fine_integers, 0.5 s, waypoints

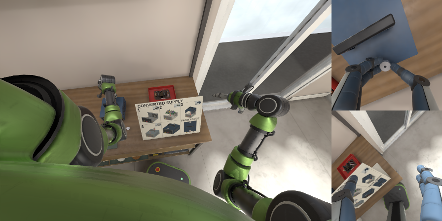R 523 -161 1239, 42 6 -91, -18 -97 -14, 126, tips 0 -75 146, 12 74 147, -12 74 147. L 480 589 969, 0 0 -100, 16 99 0, 16, tips 0 16 144, 12 -16 147, -12 -18 147. Base. Camera 94 22 1824, 43 15 -89, 33 -94 0
52267,-16140,123860,-29530,3180,-6416,12610,0,-7487,14558,1151,7366,14673,-1152,7365,14673,47976,58944,96874,-2470,-31298,-35,1642,0,1649,14436,1152,-1618,14661,-1152,-1787,14686,0,0,0

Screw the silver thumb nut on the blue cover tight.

52252,-16130,123864,-29535,3180,-6404,12610,0,-7483,14560,1152,7360,14675,-1151,7360,14675,47903,58933,98231,-827,-31392,13,5681,0,3617,14493,1152,-3716,14558,-1152,-3725,14592,-11,-15,2
